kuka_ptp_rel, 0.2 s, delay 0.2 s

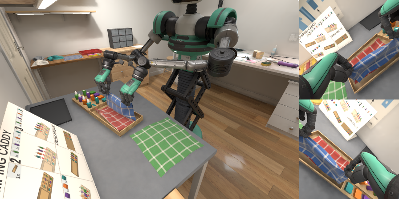R joints 36 27 -26 92 33 -75 13, 575 -172 115, -5 4 -100, 97 24 -4, 0, tips 15 39 123, 23 46 124, 7 49 123, -10 43 56, -22 42 51. L joints 71 28 -82 93 38 -70 69, 550 21 118, -2 -5 -100, -100 4 2, 0, tips 15 -48 121, 22 -52 125, 5 -51 123, -10 -43 56, -22 -42 51. Torso joints 299. Base. Camera 882 557 512, -57 -63 -52, -74 68 -2

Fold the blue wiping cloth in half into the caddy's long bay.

R: PTP_REL {A1 0.50, A2 -0.38, A3 -0.40, A4 -1.12, A5 -0.12, A6 -0.05, A7 -0.27}
L: PTP_REL {A1 -0.22, A2 -0.29, A3 -0.04, A4 -0.77, A5 -0.16, A6 0.50, A7 -0.21}
